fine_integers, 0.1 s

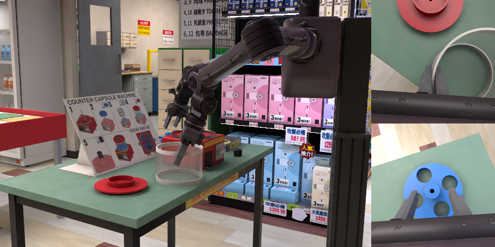R 675 -325 86, 44 -25 -86, -48 -88 0, 55. L 441 334 86, 38 11 -92, 27 -96 0, 4. Base. Camera 66 1577 420, 27 -95 -16, -96 -27 1
67470,-32465,8571,28182,-7269,7640,5525,44075,33411,8575,-29935,-4168,-6210,432,0,0,0

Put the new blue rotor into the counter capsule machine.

67725,-32515,8538,28144,-7403,7609,5525,44095,33413,8485,-29962,-4185,-6203,0,-3,10,1
